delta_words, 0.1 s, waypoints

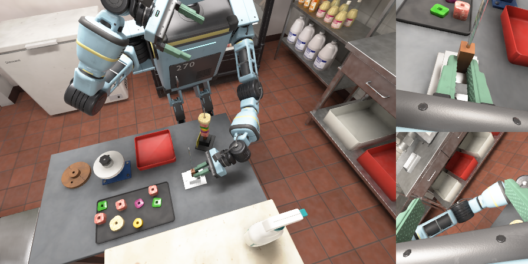R -28 285 530, 88 45 -13, -33 41 -85, 110. L -47 765 335, -87 43 -23, -25 1 97, 15. Base. Camera 824, -4 81 58, 100 5 0

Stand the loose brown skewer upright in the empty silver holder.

R right 0 tipaway 0 L down 1 cw 1 open 29 B500500500
